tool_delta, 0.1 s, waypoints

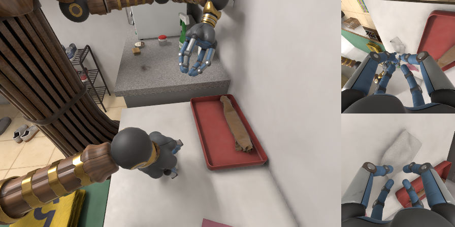R -44 529 273, 16 90 39, 83 -34 43, 45, tips 0 -32 179, 32 0 179, 0 32 179, -32 0 179. L 58 360 569, -40 74 -54, 45 67 59, 29, tips 0 24 179, 24 0 179, 0 -24 179, -24 0 179. Base. Camera 1419, -4 74 68, 100 5 0

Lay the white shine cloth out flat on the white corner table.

R516505507498494520499t500501500i500500500m500500500r500500500 L500500500500500500501t500500500i500500500m500500500r500500500 B500500500
